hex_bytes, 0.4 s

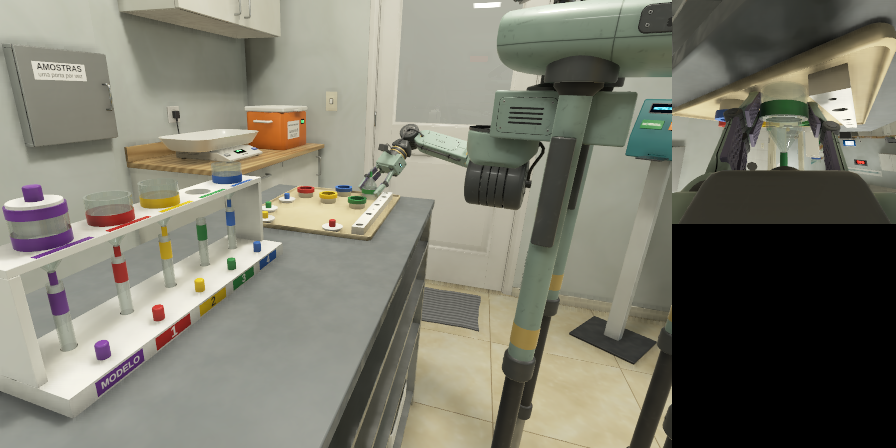R 125 309 1294, -58 67 -46, 62 0 -78, 57. Base. Camera 343, 1 32 95, 100 -2 0

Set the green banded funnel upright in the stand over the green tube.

7B88017C67FF81B7EC964800800800
